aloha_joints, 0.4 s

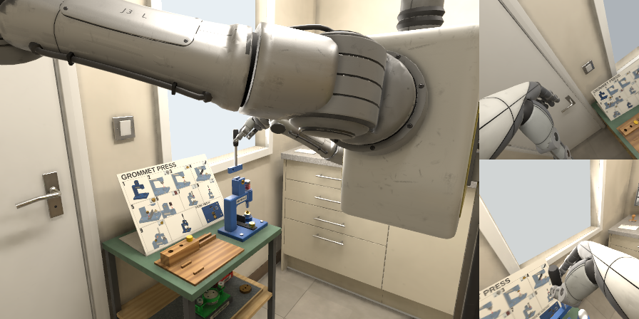R joints 29 43 -23 124 12 -88 110, 683 -284 1144, 57 42 -71, 61 -79 1, 7, tips 16 34 133, 17 66 135, 7 48 67, -11 46 60. L joints 89 64 -37 110 80 -108 61, 617 237 1448, 0 0 -100, -100 0 0, 104, tips 9 10 133, 25 -112 135, 6 -113 135, -11 -113 131. Torso joints 830. Camera -47 585 1342, 62 -75 -24, -77 -63 -1
[1.546, 1.115, -0.643, 1.926, 1.402, -1.879, 1.058, 1.00, 0.009, 0.010, 0.133, 0.025, -0.112, 0.135, 0.006, -0.113, 0.135, -0.011, -0.113, 0.131, 0.498, 0.746, -0.400, 2.161, 0.207, -1.531, 1.919, 0.07, 0.016, 0.034, 0.133, 0.017, 0.066, 0.135, 0.007, 0.048, 0.067, -0.011, 0.046, 0.060, 0.830]

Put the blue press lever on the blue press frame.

[1.547, 1.113, -0.645, 1.921, 1.400, -1.879, 1.055, 1.00, 0.009, 0.010, 0.133, 0.025, -0.112, 0.135, 0.006, -0.113, 0.135, -0.011, -0.113, 0.131, 0.414, 0.774, -0.375, 2.215, 0.195, -1.510, 1.925, 0.00, 0.017, 0.053, 0.127, 0.020, 0.048, 0.128, 0.007, 0.048, 0.067, -0.011, 0.046, 0.060, 0.829]
